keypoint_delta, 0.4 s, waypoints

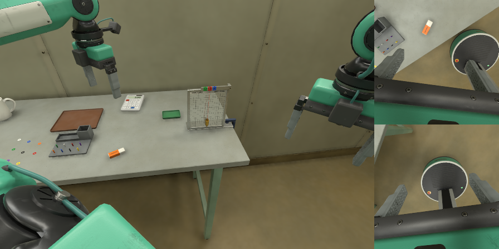R 269 263 270, 0 100 0, 79 0 -61, 110. L -241 252 495, 0 100 0, 79 0 -61, 110. Camera 552, 0 62 79, 100 0 0

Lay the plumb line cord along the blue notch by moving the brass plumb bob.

R500521500500499500500500500 L500521499499500501499499501
